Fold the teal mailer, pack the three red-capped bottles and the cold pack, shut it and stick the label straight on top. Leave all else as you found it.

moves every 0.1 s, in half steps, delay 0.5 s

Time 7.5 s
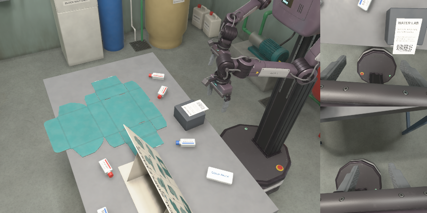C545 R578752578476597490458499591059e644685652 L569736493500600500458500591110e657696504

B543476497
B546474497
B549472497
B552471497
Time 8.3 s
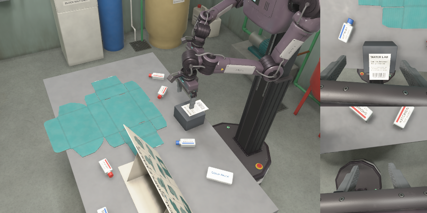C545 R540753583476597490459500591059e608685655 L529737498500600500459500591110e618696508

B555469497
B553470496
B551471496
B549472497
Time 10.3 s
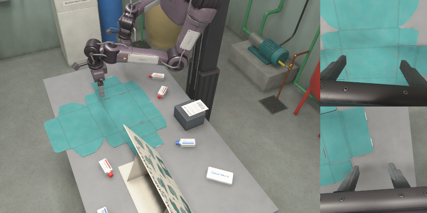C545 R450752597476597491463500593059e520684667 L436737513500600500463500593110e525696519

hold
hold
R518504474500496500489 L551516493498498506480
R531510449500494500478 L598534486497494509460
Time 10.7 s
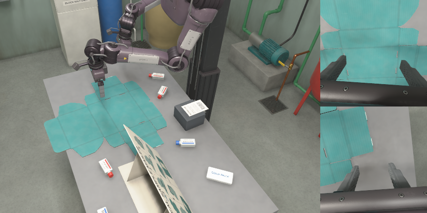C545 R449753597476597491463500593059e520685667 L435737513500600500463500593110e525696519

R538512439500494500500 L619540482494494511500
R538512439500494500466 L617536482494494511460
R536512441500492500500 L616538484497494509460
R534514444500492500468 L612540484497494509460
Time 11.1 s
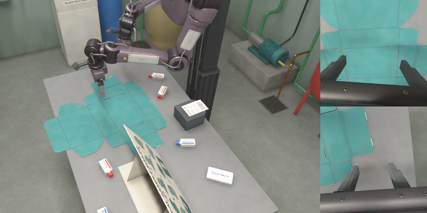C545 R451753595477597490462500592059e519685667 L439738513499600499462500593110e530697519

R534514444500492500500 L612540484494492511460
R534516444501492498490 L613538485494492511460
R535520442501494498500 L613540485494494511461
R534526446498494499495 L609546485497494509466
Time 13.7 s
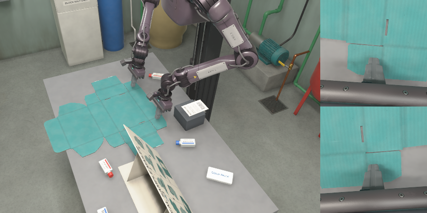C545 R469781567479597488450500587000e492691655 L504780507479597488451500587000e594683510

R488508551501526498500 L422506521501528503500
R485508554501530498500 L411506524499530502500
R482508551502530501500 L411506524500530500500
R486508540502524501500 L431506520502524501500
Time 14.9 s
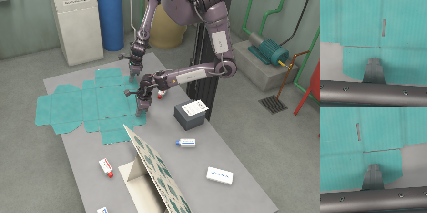C545 R465781581476597495481501598000e498689662 L479782513477597495481500598000e575694508

R493486561494484475534 L517486440514516479540
R498496542496490482500 L513496464509512486529
R501500515500496494500
L503500499501500498500
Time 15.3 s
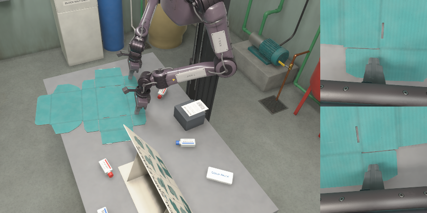C545 R464775585481598494478502597003e505686667 L478775510480598499484498599000e575695514

hold
hold
hold
hold
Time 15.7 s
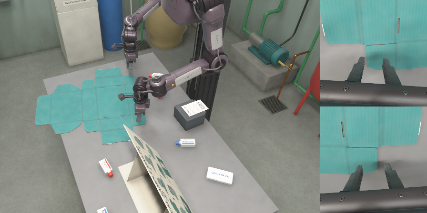C545 R463772595496599489470509595044e513687665 L481772501492599508494491599044e566698524

hold
hold
R501526492502496494500 L511526500500498494500
R499550485504492489500 L517550500501494490500
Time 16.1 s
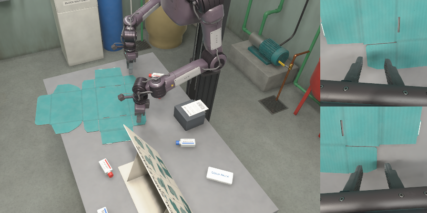C545 R463772595496599490469508595044e513687665 L481772501493599508493491599044e566698524

R498548487504494489500 L513550500501496490500
R501534492503498492500 L504536501501500492500
R507518487501500496500 L500516513
R509504482 L498502523
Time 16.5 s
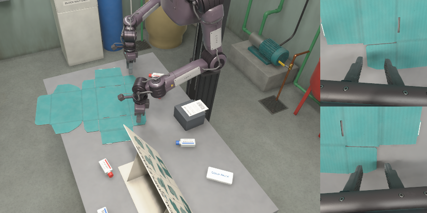C545 R463775594498600491468508594044e512689663 L482774501495600508492491599044e565698523

R509502480 L500500519500500500500
R507498486 L499496508
R503494491492500504500 L499492504502500507500
R503488491490500511500 L501486504504500514500
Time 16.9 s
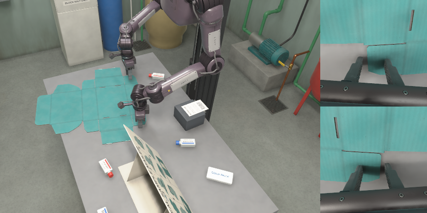C545 R462782592504600494467507594046e509692656 L483782502500600509490491599044e563698519

R505484493488502517500 L504486508502498518500
R506486494487504519500 L500486511501496522500
R505486491486506521500 L499486510502494524500e538488501
R504486489486508521500 L497486509504494525500
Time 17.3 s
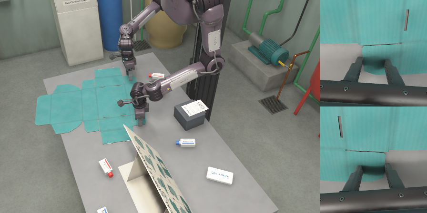C545 R463782590503600493467507594045e509692657 L482782503499600508490492599045e564698519

R502484488484508520500 L497488509504492525500
R503484486484510520500 L497486509506490525500
R503482484484514522500 L497484514506486525500
R505476480481514523500 L495480520508484526500
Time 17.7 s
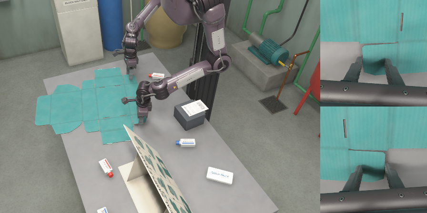C545 R463779590489598486469510595045e509686667 L483779504484598508487490599045e572696520

R511460470478510522500 L495464532509490529500
R515446457476506519500 L492450546512494527500
R518448443478504514500e510502497 L490454558514498520500
R515462440481502506500 L488464557515498512500
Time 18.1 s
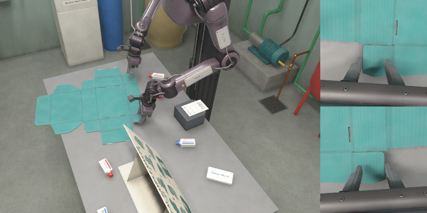C545 R462777589473594479476514596046e509682673 L482776504466594507481485597045e581692523

R514480435482500502500 L488480559516498510500
R514494437483502500500 L488494559516500508500
R514504441481502500500 L490506558516500508500
R514512448479502499500 L490512552518498509500
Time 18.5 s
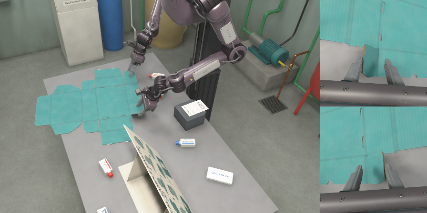C545 R465767581459585468479525595044e512680674 L480767512449585511479475594044e587688530

R513520456479502499500 L493518544518498509500
R510522465481500500500 L494522536516498508500
R505518479487500500500 L496520524513500505500
R503510491 L499510508
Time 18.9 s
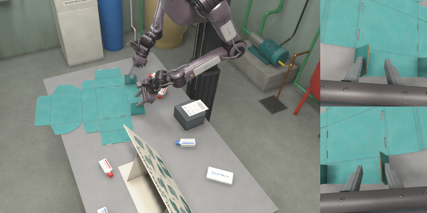C545 R467765568458580458480537591044e514685668 L477765525444580520480463591044e587687535

R500488511506500500500 L505488487494500498500
R496472530520498505494 L509474469480500495494
R494484549535502521500 L515484457458498504500
R498504559550504539500 L523502447440496515500
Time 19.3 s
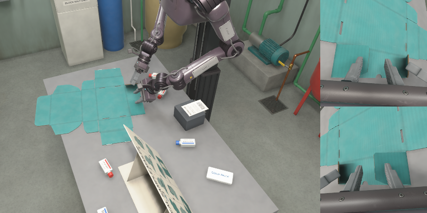C545 R469770560458574448481549585044e516687664 L476769533439574529481451585044e585688536

R500518559547508548500 L524518443438494525492
R494532553524512551495 L517534447456490535500
R486536535504510542494e511516463 L504538459479490535500
R481526517493504519500 L490526473497494520500
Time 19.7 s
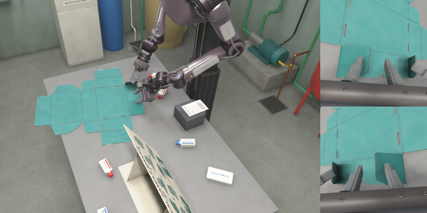C545 R468767566452578459478535591044e517687665 L477767528439578517481465592042e589685537

R482514502494502504484 L484514490502498505482
R490508499506502502500 L491506501494500498500
R499502496514500503481 L500502506486500497480
R504498495516500503500 L502500505486500497500
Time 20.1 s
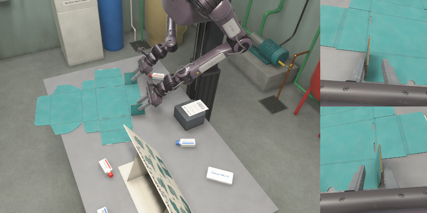C545 R467773577426563477477509597032e522691655 L480773517423563489479491597034e592683537

R504498495512500502500 L502500505490500499500
L501500503494500498500
hold
hold
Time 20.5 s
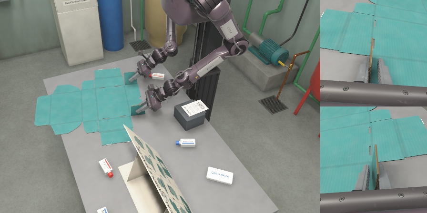C545 R464775576424561479478505597002e522692653 L478775516422561486478495597003e590684537

hold
R494494498505500474500 L494494500507500475500
R487488495512500447500 L487488495512500447500
R483488494513500439500 L483488494513500439500
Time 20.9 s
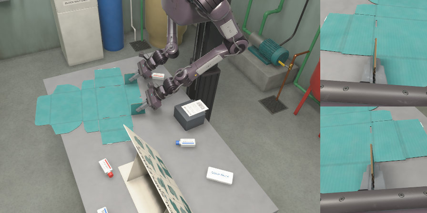C545 R464775576423561483478500598002e522693650 L478774516423562482478501598002e590684539

R480490495512500443500 L480490495512500443500
R480492495513500445500 L482492498513500445500
R482494496512500447500 L482496496512500447500
R484498497511500451500 L484498497513502452500
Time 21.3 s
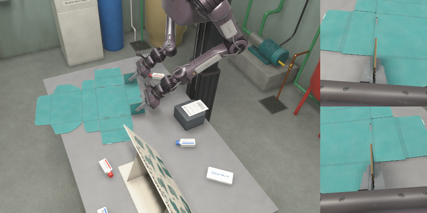C545 R463773575436576486478500598002e520692653 L477773516436576485478500598002e587686540

R486500497510502455500 L486500497511502455500
R489502496511502457500 L488502498511502457500
R491502497510502461500 L490502499510500461500
R490504499508500465500 L492504499508500465500
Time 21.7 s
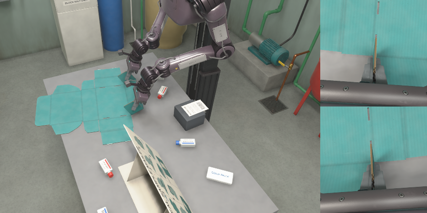C545 R459771575472596494477500597002e518694650 L472771515472596493478501598002e572694536

R492504497506500470500 L492504499508500471500
R496504499504500482500 L496502501506500483500
R502502501501502498500 L502502501501500498500
R511502504494502528500 L513500505495500526500
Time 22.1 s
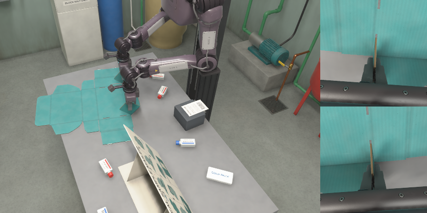C545 R455771574504600501478500597002e519698632 L469771514504600501479500598002e553699523

R521500507490500552540 L523500508490500552540
R527500507486500563540 L530502511488502564540
R528502506487500561540 L529504508487502561540
R519504507490500547540 L523504502490500547540
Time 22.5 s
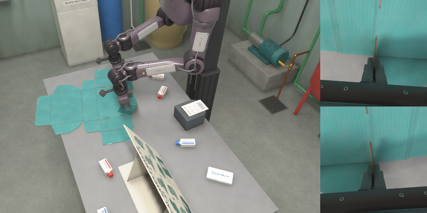C545 R454772573518598504478500597002e516699624 L467771514518598504479500598002e544700521

R507504509491500531540 L511502493493498532540
R504502508496500518528 L507500487498500518533
R499498508497500508500 L502498484499504510500
R473490503494500498500 L477490481501528515500
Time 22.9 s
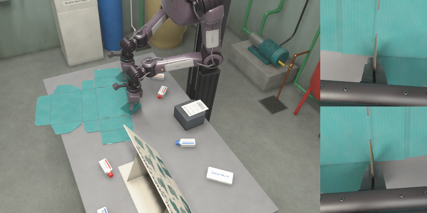C545 R459771574475597495478499597013e517694650 L473771515476597495479500598009e570695535

R443484499491500490500 L446484479502552518500
R408482495495498485500 L415484470501562504500
R381486494500496481495 L391486455499558485494
R371498505504492476500 L386498439499536468500
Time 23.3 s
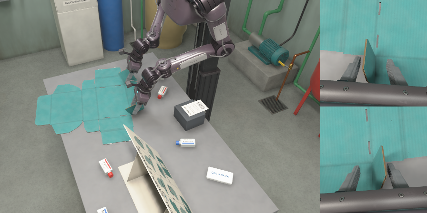C545 R459772577460591491478500598055e514692657 L474771513461592492480500598056e577690541

R375512518506486472488 L393510431498510457488
R392516524504484472500 L409512434502476458500
R405514524503486473500 L420508438504444463500
R427508521503488480500 L441508452504442472500
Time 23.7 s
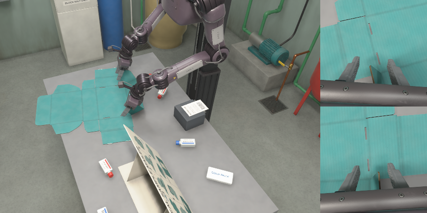C545 R441768576470594488477505597055e515695648 L457768507459591510521499598056e560698530

R463500510 L470502477500468487500
R492498504501498498500 L496498494
R505496504
hold
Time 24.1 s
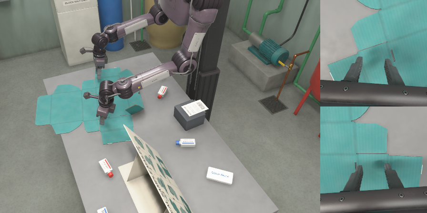C545 R415772580492599489469508595043e500699623 L435772491487599509505491599044e526696515

L500500500500500500500
L497500501
R496500499
R498500499
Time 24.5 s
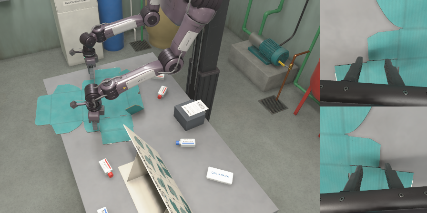C545 R410772581497599490466509594043e493698620 L431772488492599508490491599044e519693512

hold
hold
hold
R503524499502500494500 L503524503500500494500
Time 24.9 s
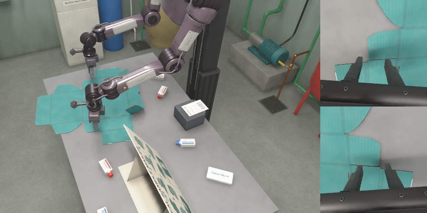C545 R409772581497599490466508594043e493698620 L431772488492599508490491599044e518693512

R503548497504500489500 L502550505500500487500
R501550496504498489500 L501550503500500487500
R502536494503498492500 L501534503501500492500
R507516487 L502514513
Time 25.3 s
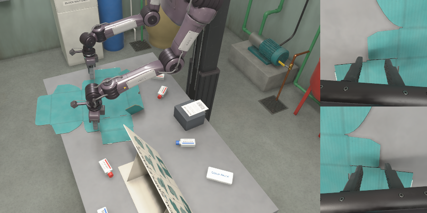C545 R409772581496599490466508594043e493698620 L431772488492599508490491599044e518693512

R510504478 L501500522
R510502478 L500498519
R507500486 L499496508
R506496489494500504500 L500492506502500507500
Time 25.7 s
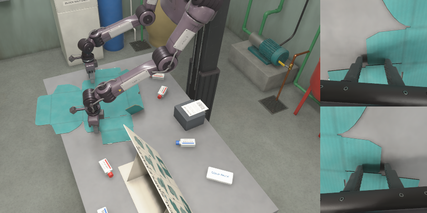C545 R409782580504600493466508594043e485696618 L431782489501600509489491599044e510688508

R506490489490500511500 L500486506502500513500
R506484489488502515500 L503484510502498520500
R505482491487504519500 L503484510503496522500
R505484491486504521500 L500486511503496522500
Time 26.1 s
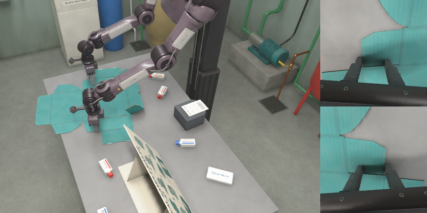C545 R410782579504600494467507594045e485696617 L431782491501600508489492599045e509688509

R504486489486506521500 L498486512504494525500
R503486486486508521500 L496486511504492525500
R503486486484510520500 L496486511504490525500
R503484484483512519500 L495484515506486525500
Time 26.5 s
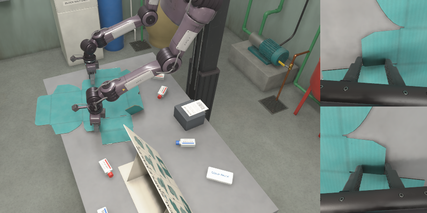C545 R410780578493599488468509594045e492698621 L431780491488599508488490599046e519693513

R503478480482514521500 L495480520508486526500
R501460466479510522500 L487464530509490529500e527504537
R500446451476506519500 L481450542512494527500e526504528
R507452439479502512500 L479452554514496520500e519504513
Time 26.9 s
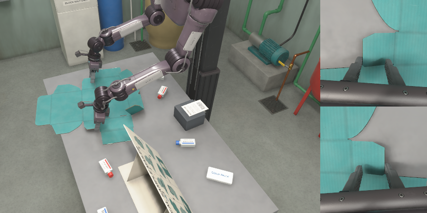C545 R410777577477595481473513595045e501699625 L430777492470595507483487598046e527697518

R511464438483502507500 L483462553515498512500e513502505
R514478437482502502500 L488480557514500509500e507500505
R515492440483502500500 L489494562516500510500e504500501
R515502444480502502500 L490504560518498509500e499500497
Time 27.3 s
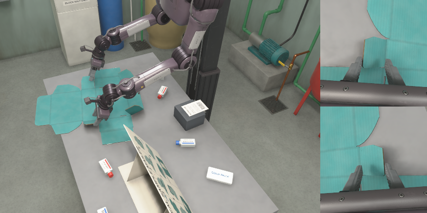C545 R410769572461587471478522595044e510700627 L428769497452587509478478595045e534698526

R516512448478500501500 L492512554518498509500e495500496
R513520456479500499500 L493518544518498509500e490498499
R510522465482502498500 L494522534517500506500
R508518477487502500500 L496518524513500505500
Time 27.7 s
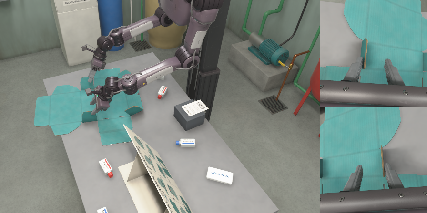C545 R412765558458582460479534592043e513699622 L424764510445581517479466592045e537698527

R504506495496500501500 L500506506
R494468536515498501500 L510468465485502495500
R485434578534496499503 L522432425469504485503
R496428602543492487500 L541428408468508472500
